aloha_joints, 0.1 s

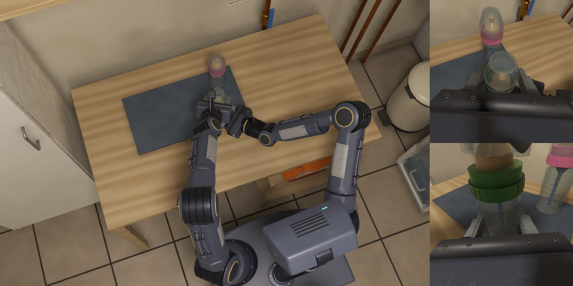R joints 12 53 27 111 -23 -36 149, 584 18 63, 74 62 -26, 65 -76 0, 59. L joints -40 30 -25 101 37 9 131, 587 11 175, 68 -39 -62, -50 -87 1, 61. Torso joints 366. Base. Camera -54 226 1659, 31 -10 -95, -33 -95 -1
[-0.705, 0.521, -0.439, 1.766, 0.649, 0.150, 2.279, 0.55, 0.211, 0.925, 0.475, 1.933, -0.408, -0.627, 2.597, 0.53, 0.366, 0.000, 0.000, 0.000]

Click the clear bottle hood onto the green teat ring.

[-0.705, 0.521, -0.438, 1.768, 0.651, 0.148, 2.278, 0.46, 0.210, 0.925, 0.475, 1.933, -0.408, -0.628, 2.597, 0.44, 0.367, 0.000, 0.000, 0.000]
